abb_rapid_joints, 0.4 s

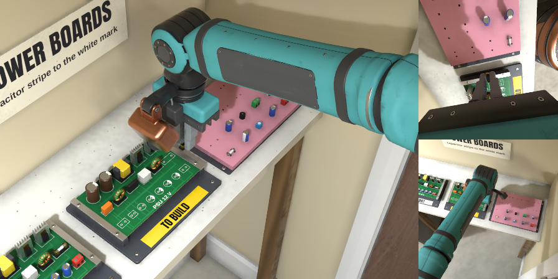R joints -2 11 98 0 71 -96, 751 20 40, 0 -1 -100, -99 -14 0, 9. Camera 174 539 873, 48 -48 -73, -68 -73 3
MoveAbsJ [-1.8,10.7,98.3,-0.4,70.9,-96.1], vmax, fine, tool0;
g_MoveTo 8.8;

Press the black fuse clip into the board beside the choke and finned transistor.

MoveAbsJ [-4.7,11.8,97.8,-0.1,70.3,-93.3], vmax, fine, tool0;
g_MoveTo 0.0;
